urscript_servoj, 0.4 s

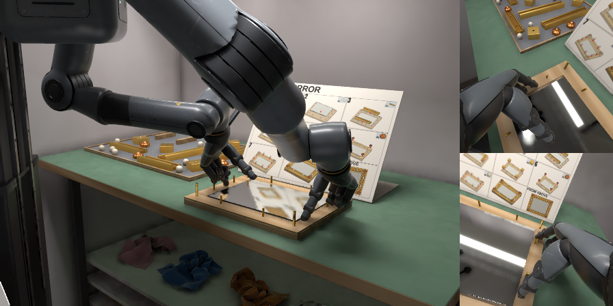R joints 43 27 -79 77 44 -25 41, 534 55 31, -19 25 -95, 82 58 -1, 72, tips 17 -14 121, 29 105 124, 6 43 75, -13 40 67. L joints -22 11 -34 110 -26 -91 166, 369 215 54, 55 -8 -83, 51 -76 41, 69, tips 17 13 122, 29 -102 125, 6 -43 75, -13 -40 67. Torso joints 809. Base. Camera 182 -831 393, 16 96 -25, 99 -16 1
servoj([0.7463, 0.4762, -1.3844, 1.3404, 0.7598, -0.4360, 0.7180]) # right
rq_move(64) # right
set_thumb([0.017, -0.014, 0.121]) # right
set_index([0.029, 0.105, 0.124]) # right
set_middle([0.006, 0.043, 0.075]) # right
set_ring([-0.013, 0.040, 0.067]) # right
servoj([-0.3757, 0.1930, -0.5913, 1.9260, -0.4488, -1.5904, 2.9014]) # left
rq_move(71) # left
set_thumb([0.017, 0.013, 0.122]) # left
set_index([0.029, -0.102, 0.125]) # left
set_middle([0.006, -0.043, 0.075]) # left
set_ring([-0.013, -0.040, 0.067]) # left
set_torso([0.809])
set_base([0.000, 0.000, 0.0000])

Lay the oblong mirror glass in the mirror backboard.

servoj([0.7379, 0.4702, -1.3797, 1.3419, 0.7416, -0.4396, 0.7273]) # right
rq_move(70) # right
set_thumb([0.017, -0.013, 0.122]) # right
set_index([0.029, -0.105, 0.124]) # left
set_ring([-0.013, -0.040, 0.068]) # left
set_base([0.000, 0.000, -0.0003])
